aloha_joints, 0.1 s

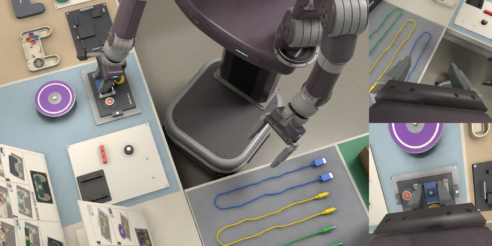R joints 0 -4 77 78 138 -16 74, 441 -228 35, 30 -19 -94, -55 -83 -1, 36. L joints 43 -1 45 132 121 40 -1, 342 285 106, 65 -14 -74, -28 -96 -7, 94. Torso joints 692. Base. Camera 938 395 1521, -34 -21 -92, -61 79 4
[0.754, -0.012, 0.782, 2.307, 2.115, 0.700, -0.021, 1.00, -0.006, -0.068, 1.339, 1.355, 2.401, -0.281, 1.285, 0.38, 0.692, 0.000, 0.000, 0.000]

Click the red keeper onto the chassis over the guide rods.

[0.755, -0.011, 0.783, 2.307, 2.115, 0.701, -0.021, 1.00, -0.007, -0.082, 1.274, 1.414, 2.445, -0.297, 1.240, 0.38, 0.692, 0.000, 0.000, 0.000]
